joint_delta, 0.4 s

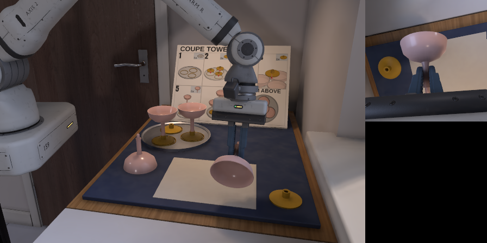R joints 9 45 85 -15 53 -74, 658 -142 112, -6 -20 -98, -96 27 0, 11. Torso joints 553. Camera 582 -761 422, -6 93 -35, 100 6 -2

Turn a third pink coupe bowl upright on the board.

R421533536207512663497
